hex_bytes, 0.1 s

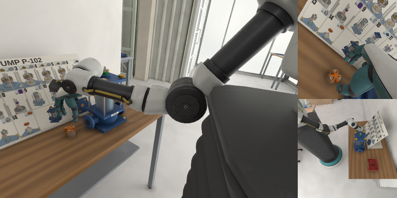R -271 347 535, 0 100 0, -87 0 50, 57, tips 15 11 125, 24 83 125, 6 83 125, -10 41 66, -22 39 59. Base. Camera 435, 4 42 91, 99 -10 0

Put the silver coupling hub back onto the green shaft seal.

7FB80183480080080066E800800800800800800800800800800800800800800800800800800
